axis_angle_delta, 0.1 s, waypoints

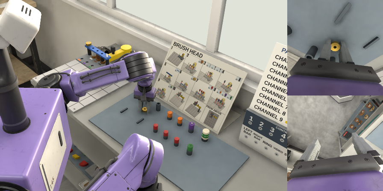R 380 -189 333, 0 0 -100, 0 100 0, 94. L 367 571 23, 0 0 -100, -97 24 0, 26. Base. Camera 398 -591 1001, -3 79 -61, 100 3 0

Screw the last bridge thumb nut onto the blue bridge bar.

right position: 0.0 0.0 0.1
left position: -0.2 0.1 2.0; rotation: 0.11 -0.02 -0.99 0.5; gripper: 0.0
base: 0.0 0.0 0.0
